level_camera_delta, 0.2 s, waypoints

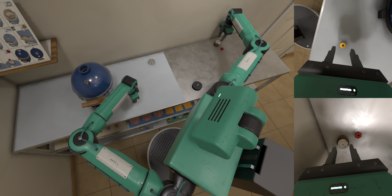R 621 861 953, -1 100 0, 29 0 -96, 40. L -105 875 394, 0 100 -1, -55 0 83, 46. Base. Camera 940, -1 91 41, 100 1 0

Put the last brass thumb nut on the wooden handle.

R500500500500501500500 L501518500500501500500 B500500500
